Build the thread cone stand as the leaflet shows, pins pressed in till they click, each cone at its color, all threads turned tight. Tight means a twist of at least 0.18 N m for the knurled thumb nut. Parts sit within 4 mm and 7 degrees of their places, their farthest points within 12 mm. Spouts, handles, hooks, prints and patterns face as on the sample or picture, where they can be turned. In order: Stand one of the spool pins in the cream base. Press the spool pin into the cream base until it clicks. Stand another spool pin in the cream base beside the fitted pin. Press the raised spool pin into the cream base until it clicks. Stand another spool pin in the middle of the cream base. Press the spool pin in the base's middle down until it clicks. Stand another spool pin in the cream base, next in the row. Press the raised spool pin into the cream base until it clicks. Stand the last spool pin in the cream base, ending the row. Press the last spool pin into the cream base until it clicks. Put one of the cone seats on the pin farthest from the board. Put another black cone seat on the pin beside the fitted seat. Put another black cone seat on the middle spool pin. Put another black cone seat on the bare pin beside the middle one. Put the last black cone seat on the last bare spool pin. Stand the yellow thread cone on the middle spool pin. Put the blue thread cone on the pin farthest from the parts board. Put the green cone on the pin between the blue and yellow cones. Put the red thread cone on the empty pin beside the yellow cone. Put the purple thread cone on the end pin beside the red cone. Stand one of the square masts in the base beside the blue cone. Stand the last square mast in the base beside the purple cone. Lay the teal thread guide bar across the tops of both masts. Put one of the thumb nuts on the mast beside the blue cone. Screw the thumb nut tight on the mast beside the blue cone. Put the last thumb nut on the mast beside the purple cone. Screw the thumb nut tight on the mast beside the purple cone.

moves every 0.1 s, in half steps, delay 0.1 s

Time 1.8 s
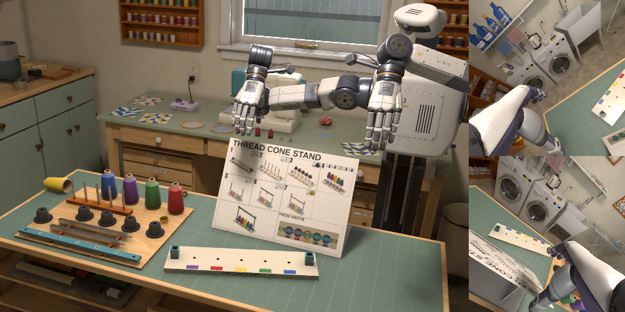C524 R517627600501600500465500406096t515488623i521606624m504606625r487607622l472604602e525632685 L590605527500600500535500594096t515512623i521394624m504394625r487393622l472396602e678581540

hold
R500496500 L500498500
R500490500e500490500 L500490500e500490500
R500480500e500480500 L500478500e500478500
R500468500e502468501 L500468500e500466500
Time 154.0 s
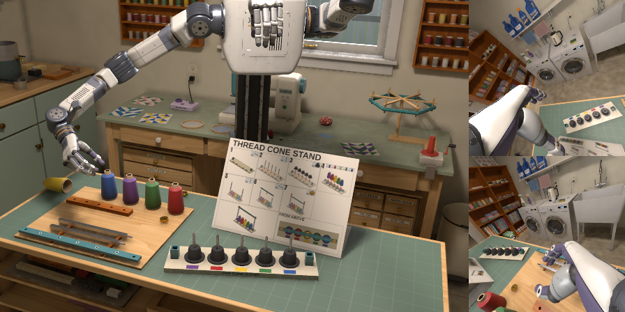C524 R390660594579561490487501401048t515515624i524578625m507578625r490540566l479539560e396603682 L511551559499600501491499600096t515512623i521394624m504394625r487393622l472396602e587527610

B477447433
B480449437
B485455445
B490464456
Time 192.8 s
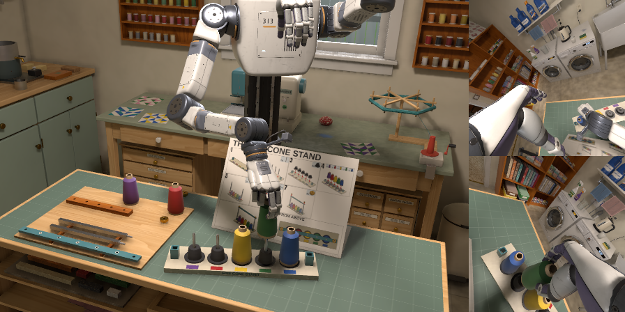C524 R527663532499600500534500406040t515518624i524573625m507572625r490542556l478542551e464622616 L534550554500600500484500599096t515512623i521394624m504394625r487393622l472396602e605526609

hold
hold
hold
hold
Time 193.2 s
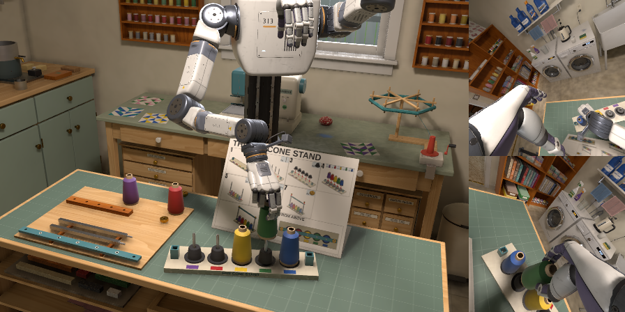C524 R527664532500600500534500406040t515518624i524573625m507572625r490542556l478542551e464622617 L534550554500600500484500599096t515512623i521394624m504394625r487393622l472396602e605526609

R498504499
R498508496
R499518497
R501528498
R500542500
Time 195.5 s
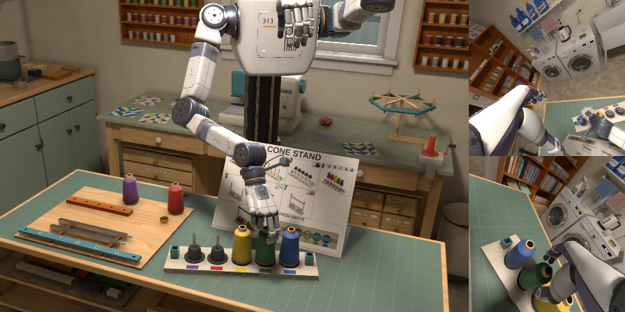C524 R526680532500600500534500406058t515510625i524583626m507583626r490540559l478540554e467625620 L534550554500600500484500599096t515512623i521394624m504394625r487393622l472396602e605526609

R491430525500504500500r500500503e465492503
R480442549500506500500r500500502
R468458572501508498500r500500502
R459472585503510499500r500500502l500500501
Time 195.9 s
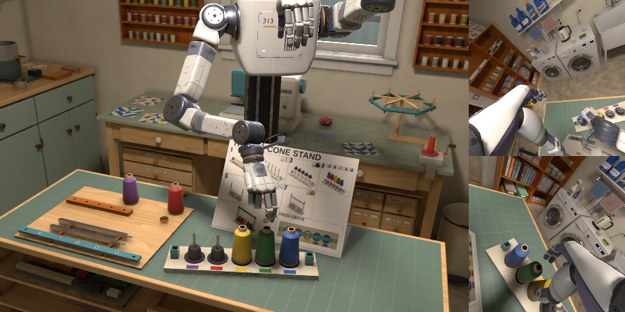C524 R524665539500600499531499405062t515508625i524585626m507585626r490540563l479539559e460624621 L535551554500600500484500599096t515512623i521394624m504394625r487393622l472396602e605526609

R452486593502510501500r500500502
R448494591500510500500r500500502
R442498589500508500500
R440502585502508501500
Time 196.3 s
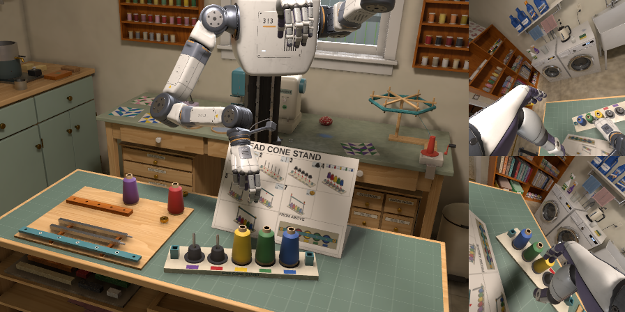C524 R513662558500600499523499403062t515508625i524585626m507585626r490540566l478539559e447627635 L534550554500600500484500599096t515512623i521394624m504394625r487393622l472396602e605526608

R435506582502508501500
R430508579502510501500
R426510574503510499500e424460570
R425514568501508498500
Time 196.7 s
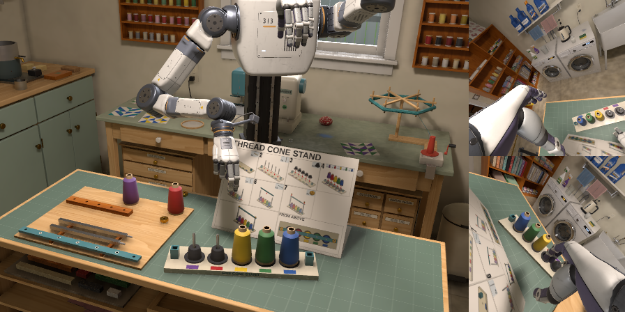C524 R499663576500600500517500401062t515508625i524585626m507585626r490540566l479539559e432624651 L534550554500600500484500599096t515512623i521394624m504394625r487393622l472396602e605526608

R421516563500508500500
R419516559502508501500
R414518556502510501500
R412518550500510500500
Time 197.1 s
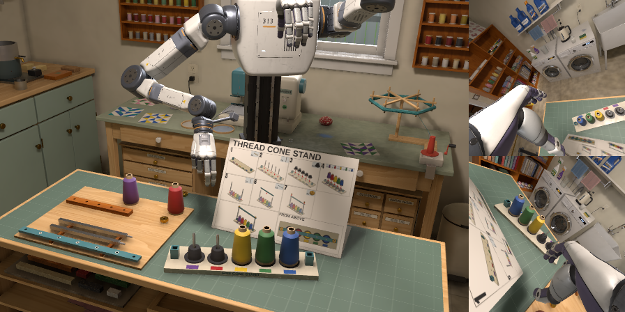C524 R482667590500600500511500401062t515508625i524585626m507585626r490540566l479539559e417611666 L534550554500600500484500599096t515512623i521394624m504394625r487393622l472396602e605526608

R410522547500508500500
R413524542500508500500
R423524534502508501500e475440531
R439522525502508501500e485458523
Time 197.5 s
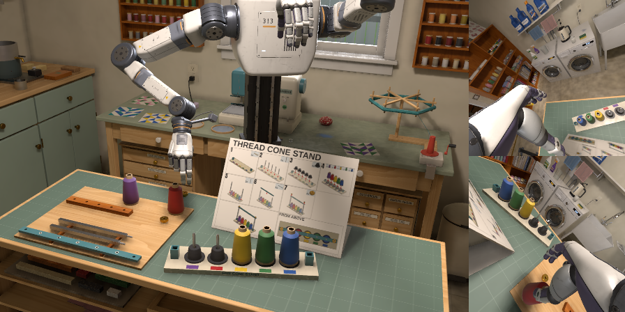C524 R463671600501600500504500400062t515508625i524585626m507585626r490540566l479539559e406594677 L534550554500600500484500599096t515512623i521394624m504394625r487393622l472396602e605526609

R457520515500506500500e494480520
R472518510499504502500e501496517
R485512505
hold
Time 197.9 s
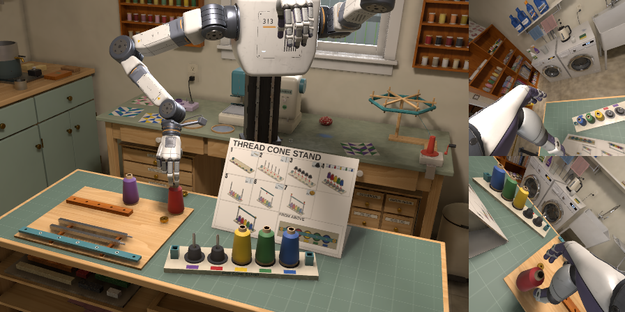C524 R454675603500600500500500400062t515508625i524585626m507585626r490540566l479539559e404588682 L534550554500600500484500599096t515512623i521394624m504394625r487393622l472396602e605527609

hold
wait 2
R500514500
R500530500t500504500i500496500m500495500
R498542499500502500500
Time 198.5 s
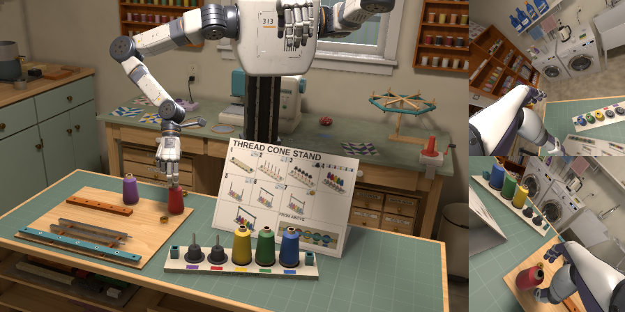C524 R454676603500600500500500400062t515508625i524585626m507585626r490540566l479539559e405589682 L534550554500600500484500599096t515512623i521394624m504394625r487393622l472396602e605526609

R498548499t500504500i500496500m500495500
R498544499t500504500i500495500m500495500
R500532500t500504500i500495500m500495500
R501518503t500504500i500495500m500494500
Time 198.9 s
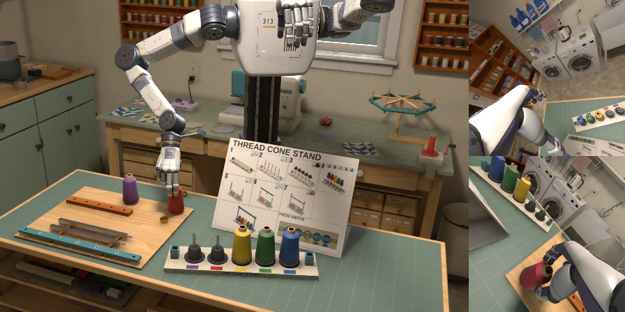C524 R454686602500600500499500400052t515513625i524580626m507579626r490540566l479539559e409597684 L534550554500600500484500599096t515512623i521394624m504394625r487393622l472396602e605526609

Rt500504500i500494500m500494500
Rt500504500i500494500m500494500
R500500500t500501500i500499500m500499500
Rt500508499i499497499m500498499r500500499l500500499
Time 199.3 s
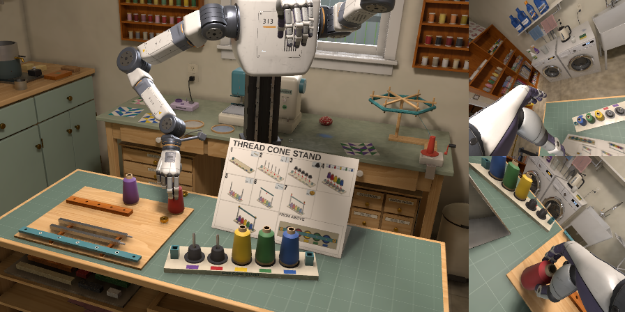C524 R454688603500600500499500400043t515515625i524574626m507572626r490540566l479539559e410598685 L534550554500600500484500599096t515512623i521394624m504394625r487393622l472396602e605526609

Rt501515497i499494498m500495497r500500497l501500497
Rt501519496i499492498m499492497
Rt501517497r500500497l501501497
R501496498t501518497i499490499m500491498r500500497
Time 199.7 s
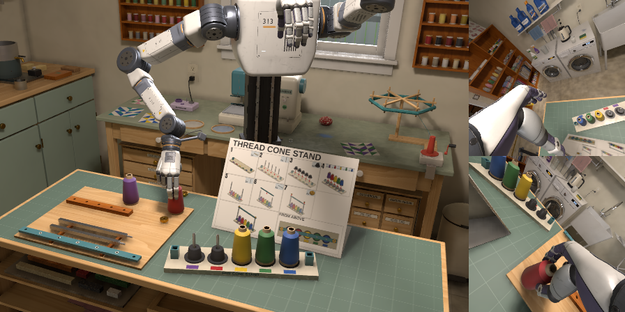C524 R454688603500600500499500400040t515518624i524574625m506572625r490540563l479539557e410599685 L534550554500600500484500599096t515512623i521394624m504394625r487393622l472396602e605526609

R502480497500502500500r500500497l500500498
R505462489500504500500i499490498r500500497l500500498
R518450464500510500500
R535444439500516500500r500501497l500501498e505522451
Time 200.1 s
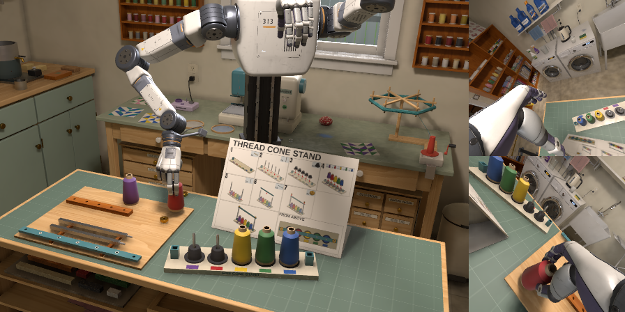C524 R455683601500600500497500400040t515517624i524573625m506572625r490540560l479540554e409597684 L534550554500600500484500599096t515512623i521394624m504394625r487393622l472396602e605526609

R546444422500518500500e519544438
R549450413500518500500
R550456408500518500500t502518497r500501499l500501498
R551460407500518500500
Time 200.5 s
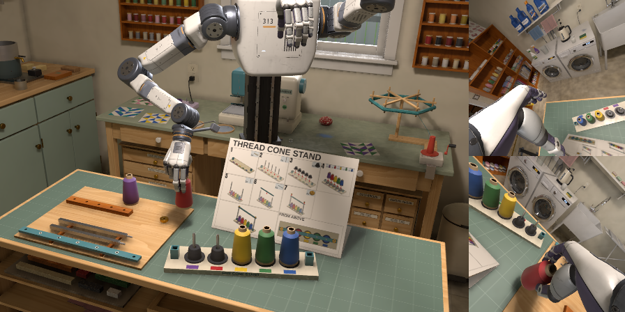C524 R465672584500600500483500401040t515517624i524573625m506572625r490541557l479541552e413606672 L534551554500600500484500599096t515512623i521394624m504394625r487393622l472396602e605526609

R553464408500518500500
R554466406500518500500r499501499
R555470404500518500500
R556474403498518499500
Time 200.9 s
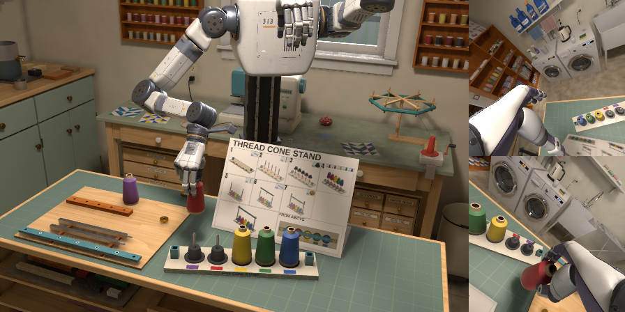C524 R475664563500600500470500405040t515517624i524573625m506572625r490542556l478542551e428621654 L534550554500600500484500599096t515512623i521394624m504394625r487393622l472396602e605526609

R557478401498518499500e586520404
R554484406500518500500
R546492418499518502500
R539504432497516501500
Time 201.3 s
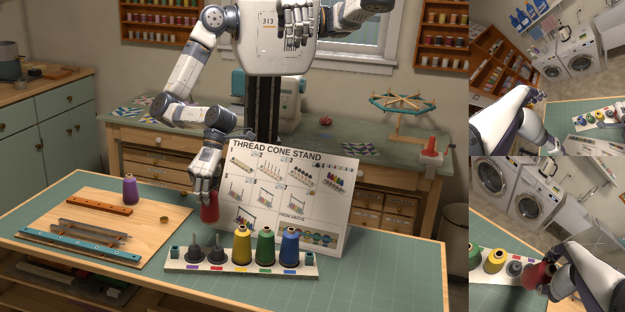C524 R487660543500600501458501409040t515517624i524573625m506572625r490542556l478542551e447626634 L534550554500600500484500599096t515512623i521394624m504394625r487393622l472396602e605526609

R525514454498512499500
R514520475498510499500
R504514491
hold
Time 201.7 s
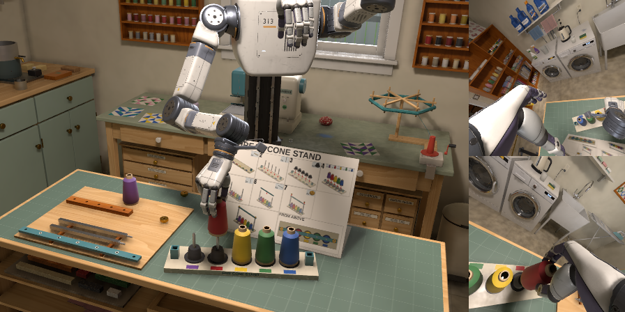C524 R492664534500600500450500414040t515517624i524573625m506572625r490542556l478542551e458626625 L535551554500600500484500599096t515512623i521394624m504394625r487393622l472396602e605526609

hold
hold
hold
R501504498
R501508498
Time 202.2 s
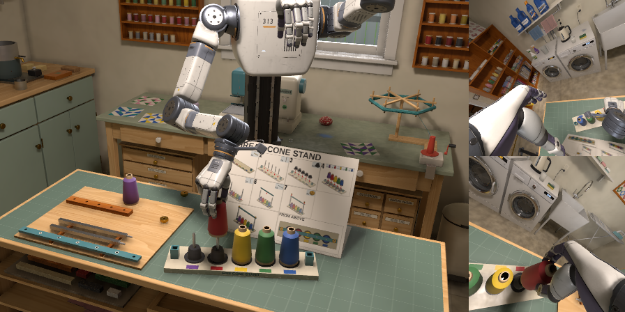C524 R492664534500600500450500414040t515517624i524573625m506572625r490542556l478542551e459627625 L534550554500600500484500599096t515512623i521394624m504394625r487393622l472396602e605526609

R501518498t503519497r500501500
R500528500
R500544500
R500554500
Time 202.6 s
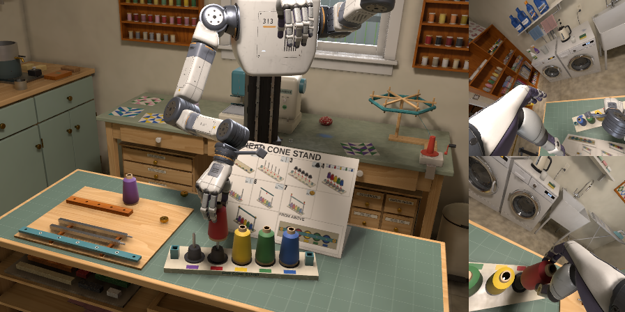C524 R492668533500600500450500414040t516517625i524573625m506572625r490543556l478542551e459627625 L534550554500600500484500599096t515512623i521394624m504394625r487393622l472396602e605526609

R502558501
R502552501
R500542500e503502502
R498528499
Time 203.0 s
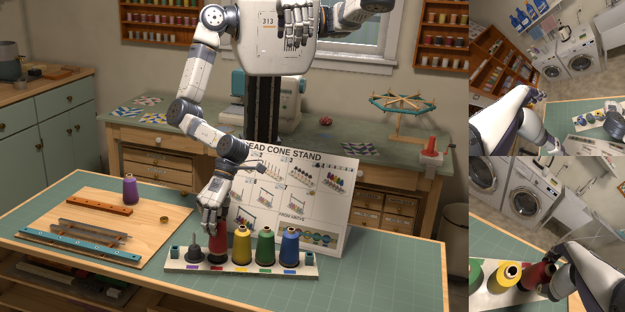C524 R492679534500600500450500414040t516518625i524573625m506572625r490543556l478542551e462629627 L534550554500600500484500599096t515512623i521394624m504394625r487393622l472396602e605526609

R498518499
R501516503t501518496
hold
R500502500
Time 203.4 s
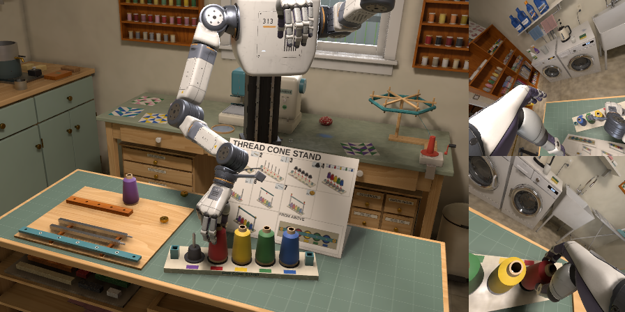C524 R492685534500600500450500414040t516518625i524574625m506572625r490543556l478542551e462629627 L534550554500600500484500599096t515512623i521394624m504394625r487393622l472396602e605526609

hold
hold
R500500500t500514498i499493499m500494499
Rt500505500i500498500m500498500
Rt500499500i500501500m500501500
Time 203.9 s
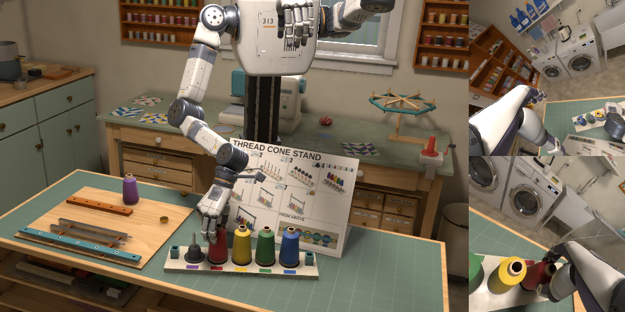C524 R492685534500600500450500414040t516517624i524574625m506572626r490543556l478542551e462629627 L534550554500600500484500599096t515512623i521394624m504394625r487393622l472396602e605526609

R500496500t500497500i500503500m500503500
R500484500t500495500i500505500m500505500
R498466499t500492500i500509500m500511500r500498503l500498504
R498448499t500496500i499506500m500509500r500497504l500499503
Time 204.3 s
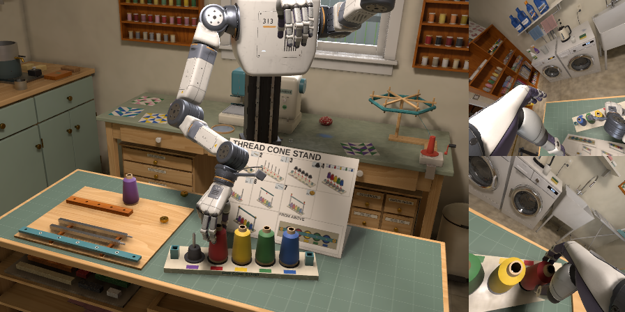C524 R492682534500600500450500414049t516513625i524578626m506576626r490543556l478542551e462629627 L534551554500600500484500599096t515512623i521394624m504394625r487393622l472396602e605526609

R498440503500502500500t499498500i499504500r500498506l501498505
R492446523500508500500t499499500i500503500m500503500l501499503
R484460547502512501500i500502500l500500502
R470470571502516501500r500500502l500500502e460508543
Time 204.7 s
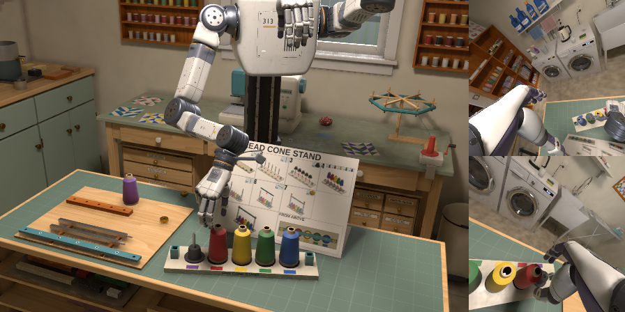C524 R491671537500600499446500416061t515509625i524585626m507585626r490540563l479539556e459628628 L535551554500600500484500599096t515512623i521394624m504394625r487393622l472396602e605526609

R458478587500516500500r500500502e449508557
R451484594501516498500r500500502l500500502e446510568
R448490595503518499500r500500502e450506570
R445492593502518501500l501500501
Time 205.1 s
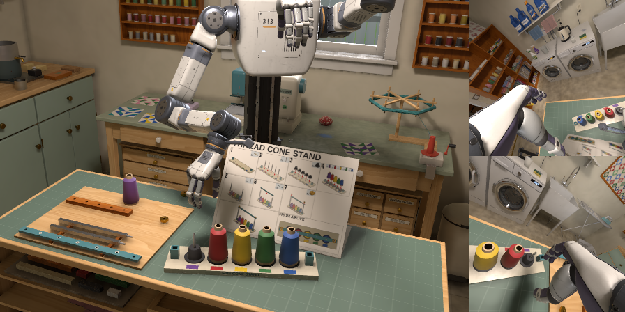C524 R482666555500600500437500423062t515508625i524585626m507585626r490540565l478539558e450631639 L534551554500600500484500599096t515512623i521394624m504394625r487393622l472396602e605527609

R441494591500516500500
R438498588500516500500
R435500586502516501500l500500501
R429500583502518501500e445472577
